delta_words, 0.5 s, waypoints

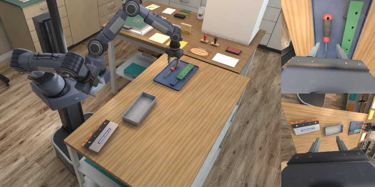R -188 669 792, 22 87 45, 39 -50 77, 55. L 230 919 1355, 3 100 5, 80 0 -60, 55. Camera 996, 0 66 75, 100 -1 0

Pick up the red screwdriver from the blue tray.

R tipaway 0 L down 45 away 14 ccw 1 tipright 1
